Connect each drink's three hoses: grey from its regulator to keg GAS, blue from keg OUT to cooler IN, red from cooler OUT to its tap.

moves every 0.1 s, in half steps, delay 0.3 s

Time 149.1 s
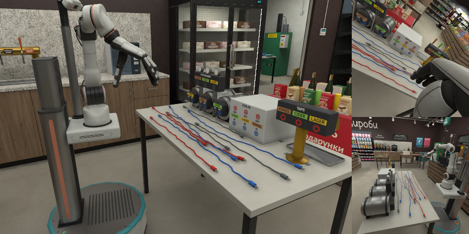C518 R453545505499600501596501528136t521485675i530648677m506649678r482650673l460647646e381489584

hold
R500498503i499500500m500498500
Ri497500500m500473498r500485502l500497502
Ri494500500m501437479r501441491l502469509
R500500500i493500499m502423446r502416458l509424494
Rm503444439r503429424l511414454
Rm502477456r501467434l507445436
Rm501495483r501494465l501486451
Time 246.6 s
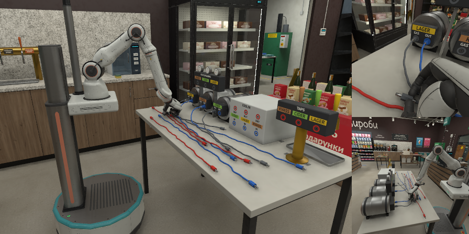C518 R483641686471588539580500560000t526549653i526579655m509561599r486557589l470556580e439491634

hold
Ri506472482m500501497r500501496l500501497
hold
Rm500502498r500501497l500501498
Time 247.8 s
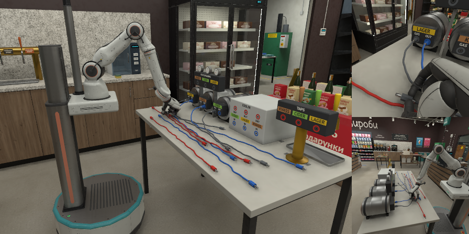C518 R478638682470587539580500560001t525550655i526579657m509564589r485560580l469559573e436488632

R460514471
R479524484t503523488i505477486
R489524494t500508497i501491496
Rt498499501i500499500
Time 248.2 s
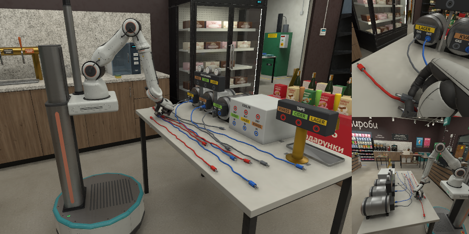C518 R467638674472587539580499559000t526550654i526580657m509564589r485561579l468559572e433485626

R487524500t497497501i501500500
R487526503t496503500i502493496m499498516r500496514l502496512
Rt497513496i504480489m500498513r500496511l502497510
Rt498523491i506470480m500499505r500499505l501499505
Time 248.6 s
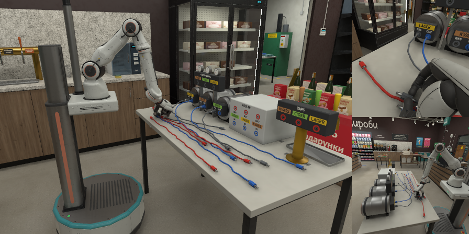C518 R467639673471588538580501560001t530552652i525585659m509564589r485561579l468559572e434485626

Rt499526489i506466478m500500496r500501496l501501497
R493522504
Rm500500496r500501496l501501497
Ri507468479m500500496r500501496l500501497
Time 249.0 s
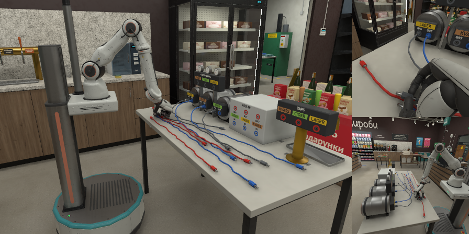C518 R466639673470588538580501560000t530553650i525584658m509562598r486558588l470557579e434485626

hold
Rm500500496r500501496l500501497
R491518505
R491498505502506499500m500501497l500501498
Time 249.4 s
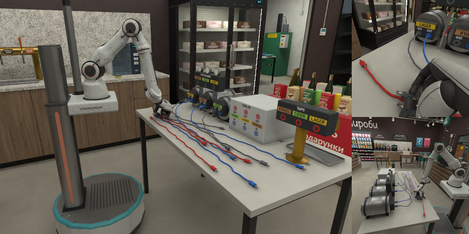C518 R466639673470588538580501560000t530553651i525584658m509562594r486559583l470558575e434485626

R493472504500514497500m500502498r499502498
R503450503500522497500t501528484i507469480l500501499
R520436501500530497500t503530481i506473482m500501499
R531444502497536497500
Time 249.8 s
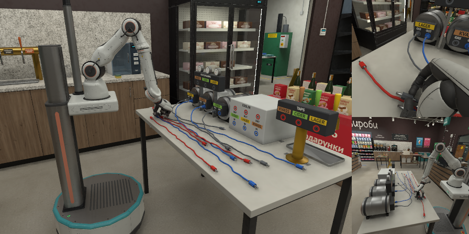C518 R466636674472588539583501556000t527551655i526580657m509563590r486560580l469559573e431482627

R535460504496536498500
R537468503496536498500
R539466503497536497500
R538466504497536497500
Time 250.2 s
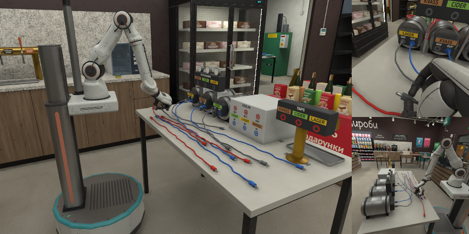C518 R472625674484589543594501533000t527551655i526580657m509564589r485561579l469560572e419472630

R538468504496536498500
R538472504495536497500t503531480i506473483
R537474503495536497500
R535480504496534498500
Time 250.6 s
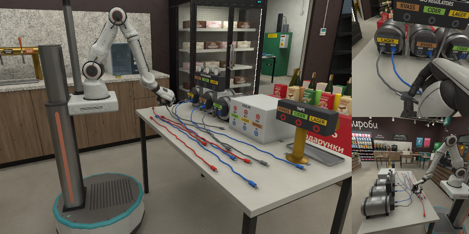C518 R482618675497590543600500506000t527551655i526580657m509564589r485561579l469560572e411468634

R534484505496530498500
R534488505495530497500
R532492504495528497500
R531496502496528498500
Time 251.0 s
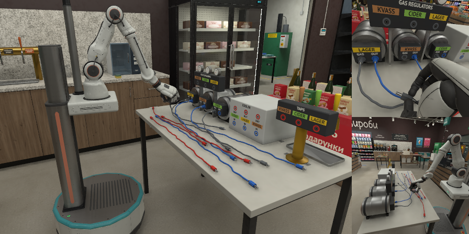C518 R490614676508591540598499481000t527551655i526581657m509564589r485561579l469560572e406466639

R535498504496530498500t504531479i506473484
R535500504496530498500
R536506506496532498500
R542510506495534497500
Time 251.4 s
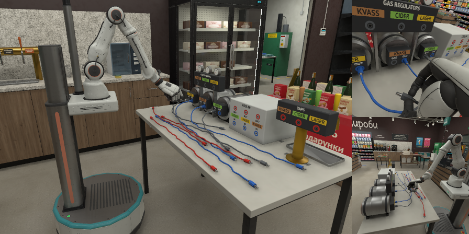C518 R497613676517592536593498462000t527551655i526581657m509564589r485561579l469560572e406466642

R542516506495536497500
R545520506496538498500
R545522506494536500500
R545522506493536498500t504531478i505474484
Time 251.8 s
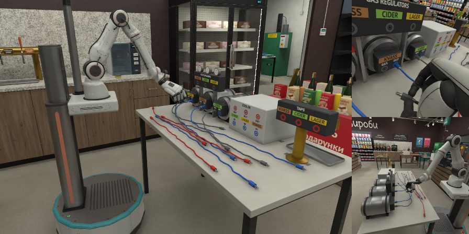C518 R508615678527592527579495438000t527551655i526580658m509564589r485561579l469560572e412472651

R546522508495536497500
R549522511496536498500
R547520512496530498500
R544516518496520498500
